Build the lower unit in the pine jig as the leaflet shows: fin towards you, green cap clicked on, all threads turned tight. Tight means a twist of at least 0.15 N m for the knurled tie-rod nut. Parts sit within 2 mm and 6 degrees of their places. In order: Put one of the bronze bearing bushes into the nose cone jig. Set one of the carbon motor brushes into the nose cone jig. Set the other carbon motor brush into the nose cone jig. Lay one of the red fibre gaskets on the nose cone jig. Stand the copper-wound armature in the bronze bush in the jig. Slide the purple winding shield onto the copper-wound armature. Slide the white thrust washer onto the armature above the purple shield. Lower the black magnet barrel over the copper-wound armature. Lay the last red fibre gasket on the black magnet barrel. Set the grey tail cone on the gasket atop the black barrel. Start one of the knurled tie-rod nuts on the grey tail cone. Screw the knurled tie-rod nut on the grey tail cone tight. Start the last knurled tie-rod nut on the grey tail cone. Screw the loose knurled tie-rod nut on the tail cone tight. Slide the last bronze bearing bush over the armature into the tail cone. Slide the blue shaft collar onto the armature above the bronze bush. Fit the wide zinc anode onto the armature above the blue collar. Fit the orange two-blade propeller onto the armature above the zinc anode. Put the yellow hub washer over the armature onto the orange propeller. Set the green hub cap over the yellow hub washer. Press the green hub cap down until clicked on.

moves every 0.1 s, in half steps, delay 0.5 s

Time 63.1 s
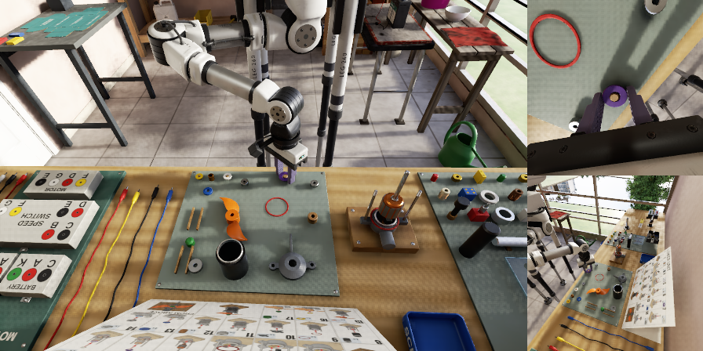C548 R503645382500600500433500574036e431570434

R552414458
R561420451
R566426448
R570430447
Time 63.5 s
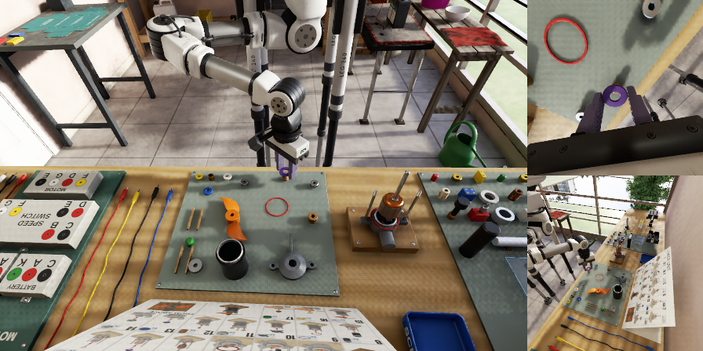C548 R504635381499600500433500574036e432565432

R571432444
R571434444
R571434444
R569432445
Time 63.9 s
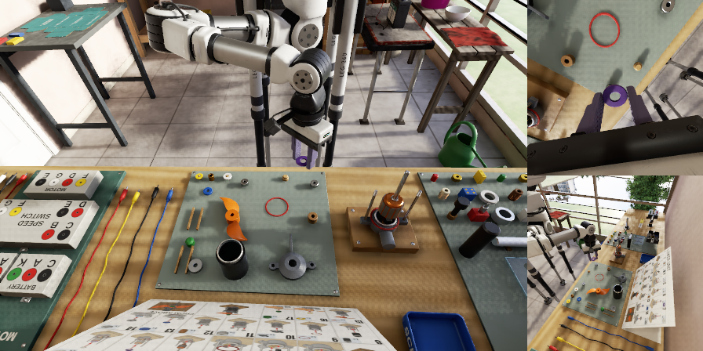C548 R517618371499600500433499574036e440556417

R569432443
R569434445
R571436444
R568442445
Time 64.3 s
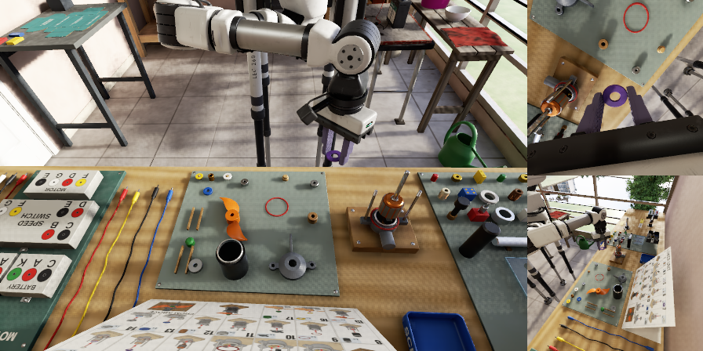C548 R532603359499600500433499574036e454548402

R554460455
R539480470
R520494484
hold
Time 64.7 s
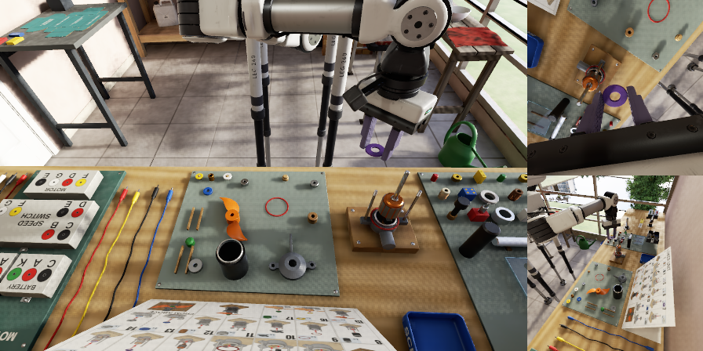C548 R547589346499600500433499574036e470542391

hold
hold
R499524498
R499548498
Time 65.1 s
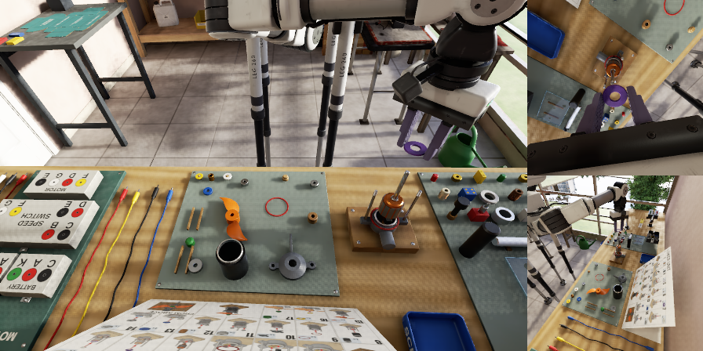C548 R556583339499600500433499574036e481540386

R499558498
R500554500
R500538500
R500524500
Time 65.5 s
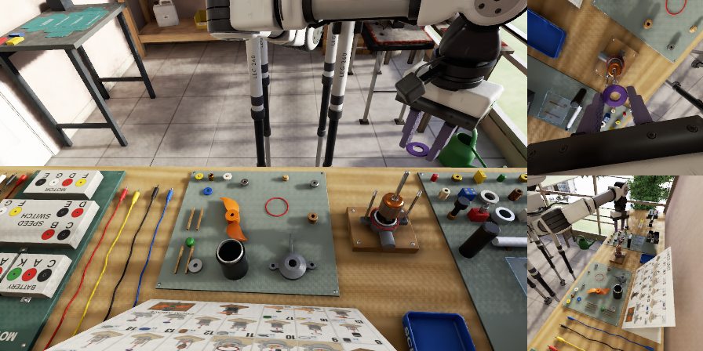C548 R556585339499600500433500574036e481541385

R500524500
R500536500
R500548500
R500556500
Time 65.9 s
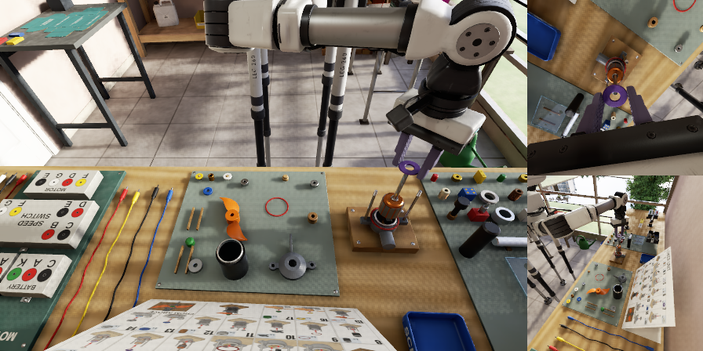C548 R556596339499600500433499574036e479546384

R500558500
R500556500
R500544500
R501528502
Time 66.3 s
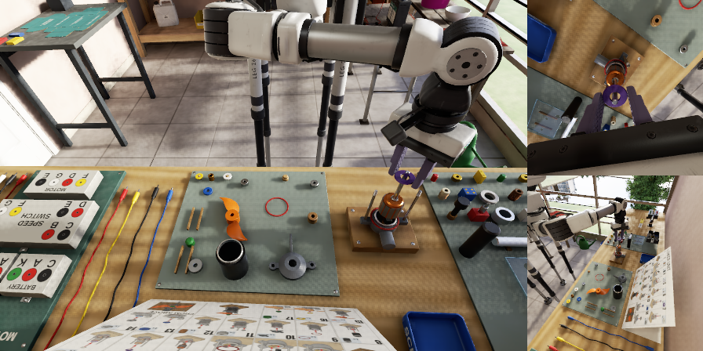C548 R556603339499600500433499574036e478549383

R500512500
R500504500
hold
hold
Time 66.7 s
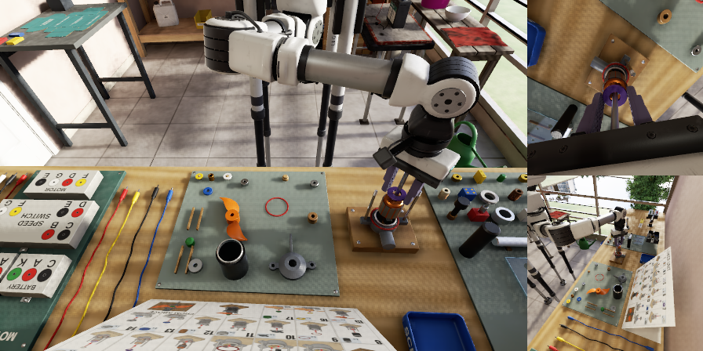C548 R556615339499600500433499574036e477554382

R500500500500500500507
hold
hold
hold
hold
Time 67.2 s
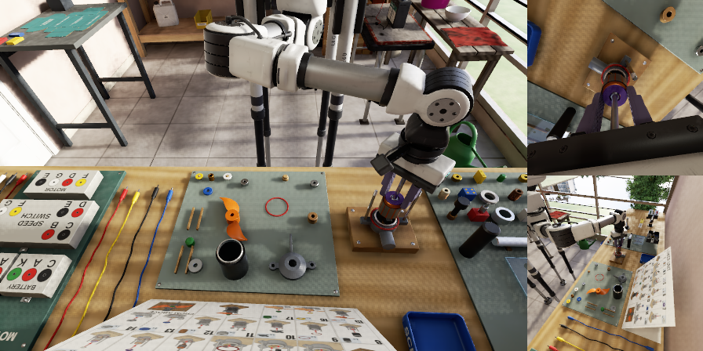C548 R556616339499600500433500574036e477555382

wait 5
R500486500
R500464500
R500434500
R498408501
R489396505
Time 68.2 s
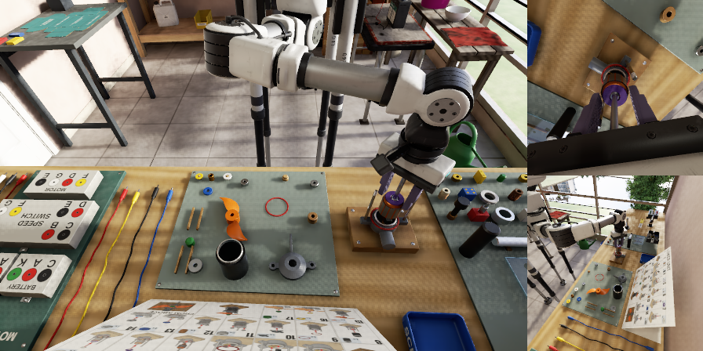C548 R556616339499600500433500574043e477555382

R474398512
R449426525502500499497
R423470537
R408510543
